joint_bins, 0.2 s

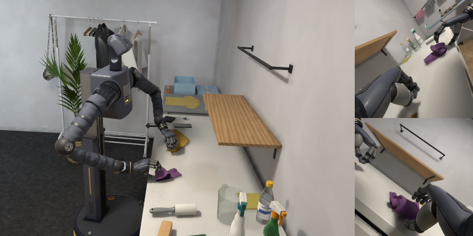R joints -33 50 -28 112 60 32 -33, 356 -234 148, 69 28 -66, 61 25 75, 55, tips 15 12 124, 21 82 125, 4 82 125, -12 82 121, -27 84 109. L joints 31 56 -84 120 -22 -24 71, 381 57 158, 27 -29 -92, -62 68 -39, 0, tips 11 -42 122, 21 -48 125, 3 -51 126, -13 -51 122, -27 -53 109. Torso joints 751. Base. Camera 683 -1699 1042, -14 93 -35, 98 17 6

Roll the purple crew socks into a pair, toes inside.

130 125 127 125 127 128 127 119 128 132 128 128 127 128 128 127 128 128 127 128 128 127 128 128 128 128 128 127 128 128 0 128 128 128 128 128 128 128 128 128 128 128 128 128 128 128 128 128 128 128
